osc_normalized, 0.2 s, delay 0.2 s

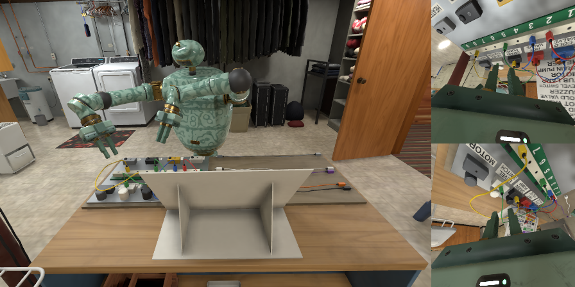R 646 -126 180, 18 55 -82, -95 31 0, 21. L 484 -8 178, 55 -18 -82, 31 95 0, 21. Base. Camera 1167 470 537, -85 -29 -43, -30 95 -3

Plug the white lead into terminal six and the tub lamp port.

[0.000, -0.002, -0.001, 0.000, 0.000, 0.000, 0.62, 0.001, -0.002, 0.000, 0.000, 0.000, 0.000, 0.62, -0.021, 0.068, 0.026]
